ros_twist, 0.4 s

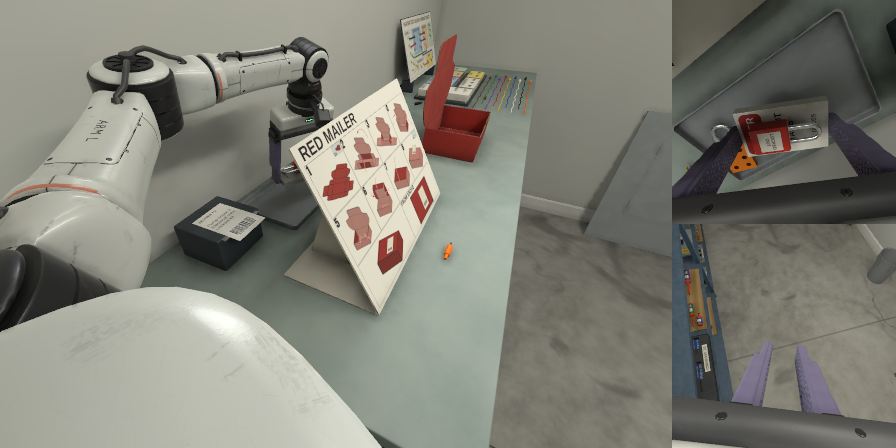R 515 -129 184, 63 0 -78, 0 -100 0, 30. L 473 661 76, 1 26 -97, -100 4 0, 109. Base. Head 52 38. Camera 124 69 441, 49 62 -62, 79 -62 0

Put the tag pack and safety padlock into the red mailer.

right_twist: {linear: {x: 0.000, y: 0.000, z: 0.000}, angular: {x: 0.00, y: 0.00, z: 0.00}}
right_gripper: {position: 0.030}
left_twist: {linear: {x: -0.042, y: -0.026, z: 0.180}, angular: {x: 0.00, y: -0.01, z: -0.32}}
left_gripper: {position: 0.099}
cmd_vel: {linear: {x: 0.000, y: 0.000}, angular: {z: 0.000}}
head: {pan: 0.00, tilt: 0.00}
